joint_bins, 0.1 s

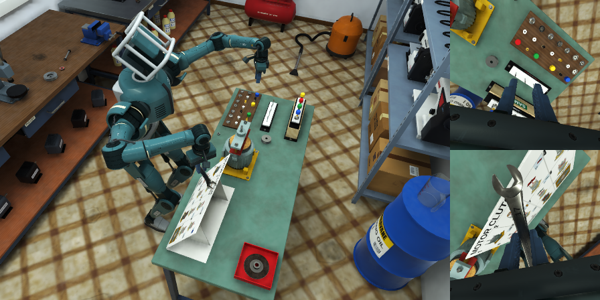R joints 137 56 -124 103 -64 92 81, 426 -299 1100, -1 0 -100, -66 -75 0, 17. L joints 105 58 -84 81 -85 110 -132, 490 380 1099, -1 0 -100, -39 92 1, 27. Torso joints 384. Base. Camera 730 -1038 2150, -18 63 -76, 95 32 4

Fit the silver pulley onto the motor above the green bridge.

128 128 128 128 128 128 128 0 128 128 128 128 128 128 128 63 128 128 128 128
